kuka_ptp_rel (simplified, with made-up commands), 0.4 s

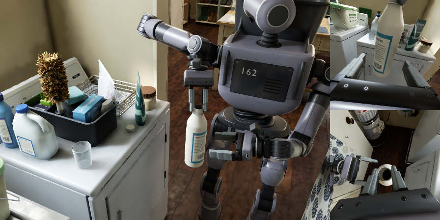R joints 132 47 -110 117 -85 63 47, 464 -153 261, 52 23 -82, 41 -91 0, 32. L joints 26 -8 -16 94 69 -76 125, 459 -81 129, 9 -98 -18, -100 -9 0, 94. Torso joints 426. Camera 1235 62 738, -78 -34 -52, -41 91 1

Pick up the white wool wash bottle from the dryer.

R: PTP_REL {A1 -0.28, A2 -0.68, A3 0.28, A4 -0.28, A5 0.19, A6 -0.36, A7 -0.23}
R: GRIP(25.6)
L: PTP_REL {A1 -0.15, A2 -0.11, A3 -0.12, A4 -0.75, A5 0.05, A6 0.40, A7 -0.78}
